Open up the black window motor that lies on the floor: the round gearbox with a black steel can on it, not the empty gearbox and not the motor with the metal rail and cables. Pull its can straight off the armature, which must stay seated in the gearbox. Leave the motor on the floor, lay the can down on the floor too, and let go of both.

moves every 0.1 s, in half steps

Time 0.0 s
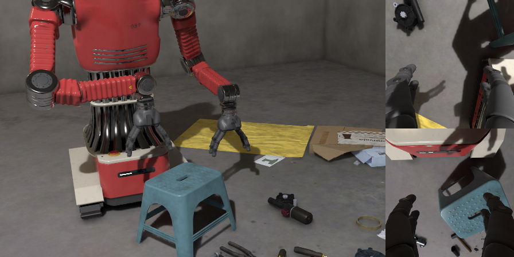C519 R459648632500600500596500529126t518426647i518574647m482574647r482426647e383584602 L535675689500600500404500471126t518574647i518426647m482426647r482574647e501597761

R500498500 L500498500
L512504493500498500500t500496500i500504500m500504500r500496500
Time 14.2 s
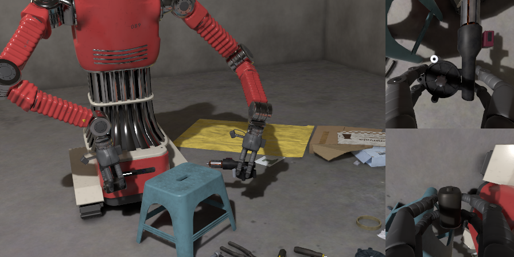C519 R426679622510599509457496590037t518474646i518527646m482527646r482474646e355573597 L547687660475597503528504596087t519554647i518451647m482450646r482549647e550591731

R469604495493504504500 L509594504499528503500
R479606496493504504500 L505592501498516501500
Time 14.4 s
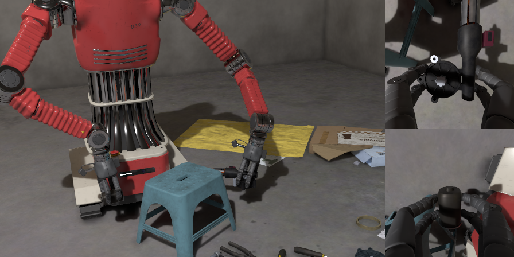C519 R424688621509599507458497591037t518474646i518527646m482527646r482474646e356579600 L548695660475597505535504594087t519554647i518451647m482450646r482549647e547595726

R482608497495506503500 L504588502
R487598498494506501500 L504574502
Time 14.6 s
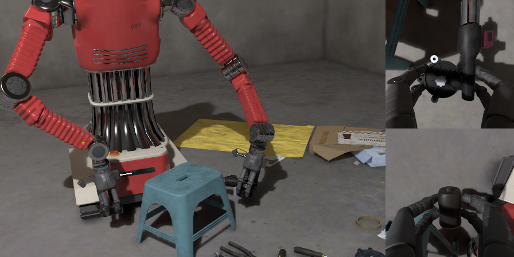C519 R422699620507600505460498591037t518474646i518527646m482527646r482474646e358585604 L548704660475597505537505593087t519554647i518451647m482450646r482549647e544599721

R488590500494504501500 L505566501i501544489m501547491r501458492
R492570498 L504552502
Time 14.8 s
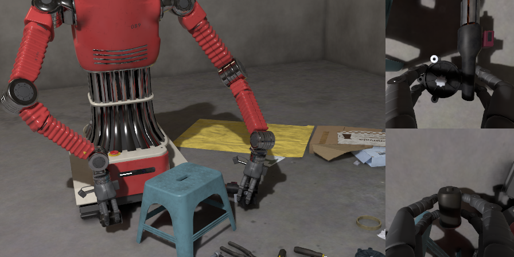C519 R420711620507600503461500592037t518474646i518527646m482527646r482474646e361590608 L549714660475597505537505593087t519554647i518451647m482450646r482549647e541602716

R492556498 L503544501
R495538499 L503530501
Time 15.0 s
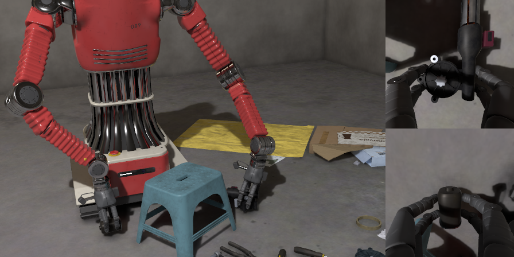C519 R419717620507600503461500592037t518474646i518527646m482527646r482474646e364593611 L549719660475597505537505593087t519554647i518451647m482450646r482549647e538604712

R497526502 L502518499
R497512499 L501506502
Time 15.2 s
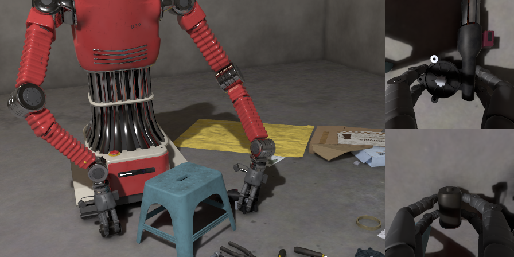C519 R419720620507600503461500592037t518474646i518527646m482527646r482474646e366595612 L549721660475597505537505593087t519554647i518451647m482450646r482549647e537605709

L498498501503500501500
hold
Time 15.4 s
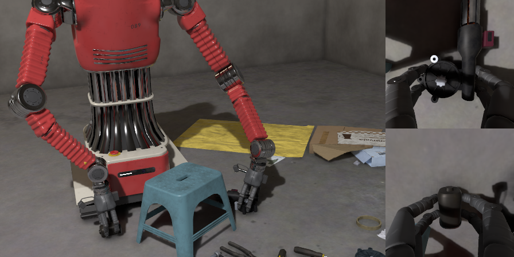C519 R419720620507600503461500592037t518474646i518527646m482527646r482474646e366595613 L549721661476597505537504593087t519554647i518451647m482450646r482549647e537605709

L500494500
Rt500521492i500469487m500469487r500531488 L500498500500500500500t499474499i501534494m501536496r501468496
R502498499t500507498i500489497m500489497r500511497 L500500500t500491501i500512500m500513501r500489501
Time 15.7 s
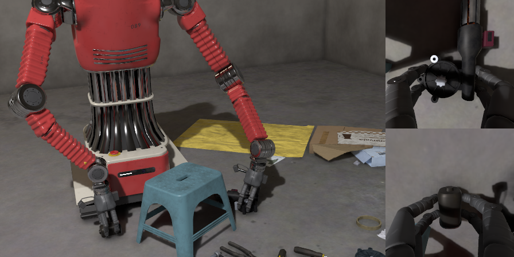C519 R419720620507600503461500592038t518474646i518527646m482527646r482474646e366595613 L549721661476597505537504593088t519554647i518451647m482450646r482550647e537605709

R500500500t500499500i500500501m500500501r500500501 L500500500t500501500i500499500m500500501r500500501
R501500502i500501500m500501500r500499500
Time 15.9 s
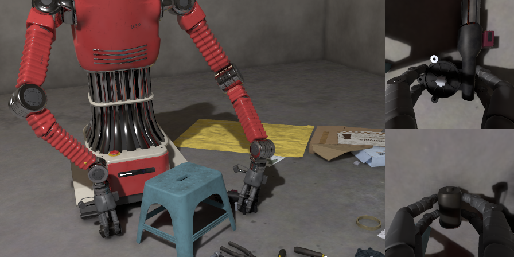C519 R419720620507600503461500592040t518472646i518529646m482529646r482472646e366595613 L549721661476597505537505593090t519555647i518449647m482448647r482551647e537605708

Lm500500499r500499500
Rt500500499 Lt500501500i500500501m500500499r500499500
